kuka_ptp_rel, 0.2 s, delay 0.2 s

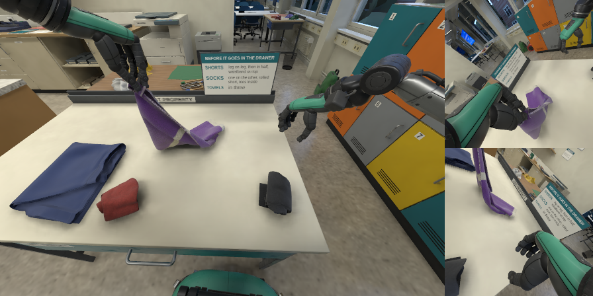R joints 77 59 -57 111 79 -69 7, 533 -162 932, -1 1 -100, 75 66 0, 44, tips 15 17 124, 21 76 126, 4 76 126, -13 77 122, -27 79 109. L joints 90 70 -45 115 91 -83 15, 490 234 1093, 7 -4 -100, -87 49 -8, 1, tips 19 -38 125, 22 -55 127, 5 -52 126, -12 -47 122, -28 -49 109. Torso joints 188. Base. Head 6 36. Camera 171 9 1233, 68 8 -73, 10 -100 -2

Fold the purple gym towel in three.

R: PTP_REL {A1 -0.14, A2 0.10, A3 0.85, A4 -0.63, A5 1.78, A6 0.09, A7 1.61}
R: GRIP(43.8)
L: PTP_REL {A1 1.31, A2 -1.57, A3 0.98, A4 -2.35, A5 1.62, A6 -1.30, A7 -2.61}
L: GRIP(0.0)
